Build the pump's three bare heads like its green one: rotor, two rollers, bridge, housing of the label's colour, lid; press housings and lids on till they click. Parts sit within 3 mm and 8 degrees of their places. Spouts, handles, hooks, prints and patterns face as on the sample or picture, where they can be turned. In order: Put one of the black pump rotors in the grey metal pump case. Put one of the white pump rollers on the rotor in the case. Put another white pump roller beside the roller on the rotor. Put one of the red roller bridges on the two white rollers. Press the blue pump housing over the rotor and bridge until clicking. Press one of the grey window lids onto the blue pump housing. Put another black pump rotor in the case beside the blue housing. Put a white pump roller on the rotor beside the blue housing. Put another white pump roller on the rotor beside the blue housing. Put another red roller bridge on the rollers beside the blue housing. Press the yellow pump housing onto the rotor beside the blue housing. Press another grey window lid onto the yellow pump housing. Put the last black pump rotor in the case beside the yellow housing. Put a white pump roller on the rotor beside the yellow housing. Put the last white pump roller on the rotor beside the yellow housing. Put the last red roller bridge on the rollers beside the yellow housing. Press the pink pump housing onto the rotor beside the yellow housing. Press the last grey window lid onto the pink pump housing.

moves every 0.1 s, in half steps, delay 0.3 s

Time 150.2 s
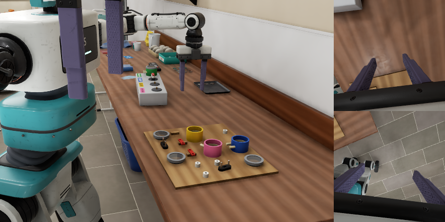C521 R475536379500600500477500403128e405494365 L529602579500600500598500518070e463541615

L546506405498498500500
L546508405
L548508405500498498500
L548508405
L546508405
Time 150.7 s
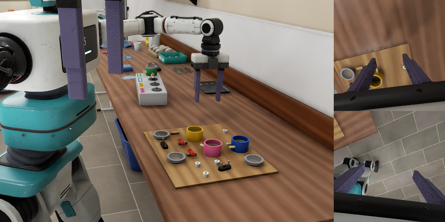C521 R475537379500600500477500403128e405493365 L542604552499600500598501519070e486541602

L546508405500498500500e560498422
L546508405e554498417
L546508405e546500415
L542516415e538502417
L536522429
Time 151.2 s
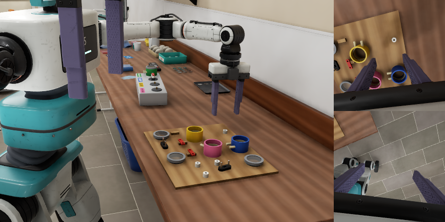C521 R475537379500600500477500403128e405493365 L554607525499600501598501521070e503541579

L521526457498500498500
L508526484
L502516498
hold
hold
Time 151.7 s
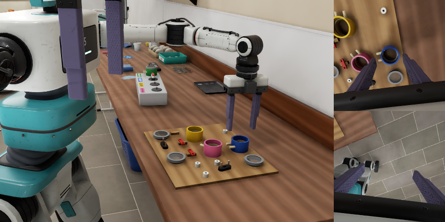C521 R475537379500600500477500403128e405493365 L562613509499600500598501521070e510544563

L500500500
L502502500
L502510500
L500522498
L500534498
L500540500
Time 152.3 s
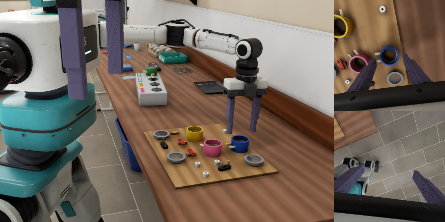C521 R475536379500600500477500403128e405493365 L562614509500600500598500521070e510544563

L500534502
L500522500
L500510500
hold
L500500500
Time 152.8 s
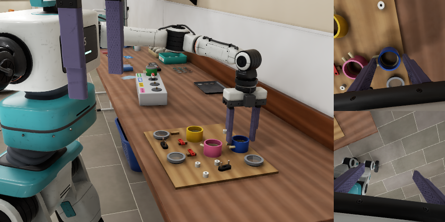C521 R475536379500600500477500403128e405493365 L562623509500600500598500521070e510549563

L500500500500500500460
L500500500500500500460
L500500500500500500460
hold
L500500500500500500490
L500500500500500500490
L500500500500500500490
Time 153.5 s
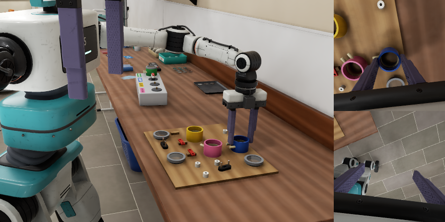C521 R475537379500600500477500403128e405493365 L562623509500600500598500521057e510549563

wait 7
L500486500
L498470502
L494444510
L489428524
L475436553e481466558
L462456579
L454474593500502502500
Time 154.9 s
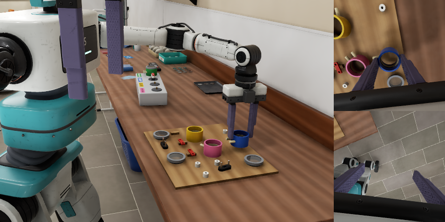C521 R475537379500600500477500403128e405493365 L561612512500600500598500521057e509544567

L452482597500504502500
L452486597
L452486597500502502500
L452488597500504502500
L452488597
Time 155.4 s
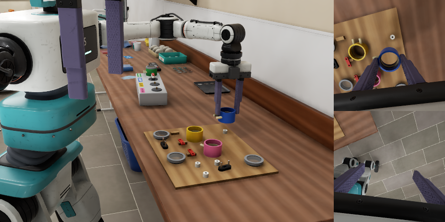C521 R475536379500600500477500403128e405494365 L550604534501600499598499519057e496541591

L452486597502504500500
L452486597
L452486597500502502500
L454486597500504502500
L454486595
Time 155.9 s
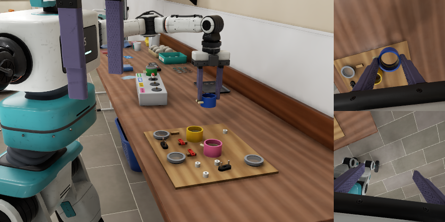C521 R475537379500600500477500403128e405494365 L536600564501600500599499516057e475541609

L452486595502502502500
L452486597500504500500
L452486597500504500500
L452488597
Re500498500 L454490597502502500500e440510507
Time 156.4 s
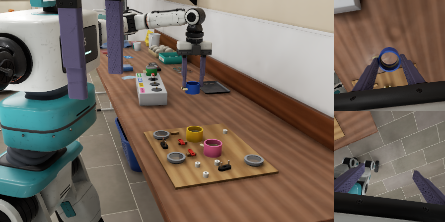C521 R475537379500600500477500403128e405494365 L523596591500600499599500513057e453541618

L454490597502504500500
L454490597
L452492599502502502500
L452492597502504502500
L452494597500504500500
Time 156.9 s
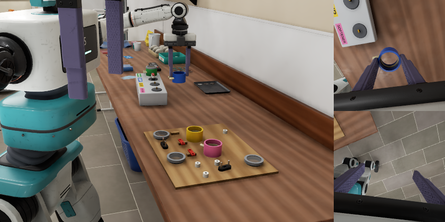C521 R475536379500600500477500403128e405493365 L511594616501600499600499510057e436542621

L452496597500504500500e478504499
L452496597e486506498
L454496599502502500500
L454496599502504500500
L454498597
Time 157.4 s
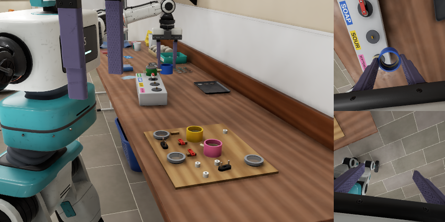C521 R475537379500600500477500403128e405493365 L498592643500600498600500507057e429543620

L458504589
L464514577
L479522549
L494524520
L502516504
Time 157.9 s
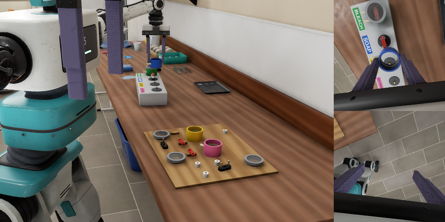C521 R475537379500600500477500403128e405493365 L484593671500600498600500505057e432541621

hold
hold
hold
L502512500
L502528500
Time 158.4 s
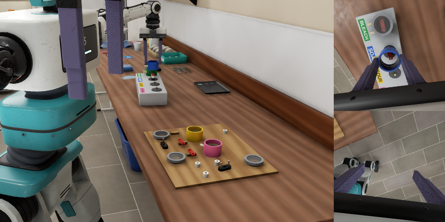C521 R475536379500600500477500403128e405493365 L484596674500600499600500505057e432541621

L500544500
L500552500
L500542500
L502530498
L502522498
